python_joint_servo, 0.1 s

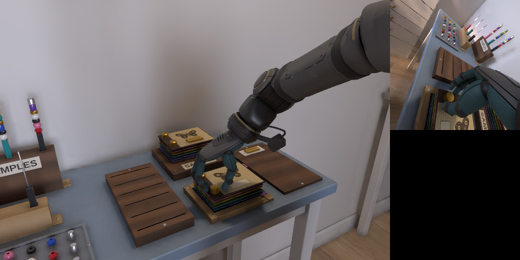R joints 34 21 18 101 37 53 -94, 494 -32 61, 0 0 -100, 56 83 0, 25, tips 13 20 104, 20 58 105, 5 58 105. Torso joints 426. Base. Camera 99 268 399, 77 -50 -40, -55 -84 -2
arm.servo_j([0.586, 0.367, 0.316, 1.761, 0.641, 0.929, -1.639])
arm.gripper.move(0.025)
arm.move_thumb(0.013, 0.020, 0.104)
arm.move_index(0.020, 0.058, 0.105)
arm.move_middle(0.005, 0.058, 0.105)
torso.move(0.426)
base.move(0.000, 0.000, 0.000)

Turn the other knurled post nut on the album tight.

arm.servo_j([0.569, 0.574, 0.359, 1.467, 0.460, 1.285, -1.916])
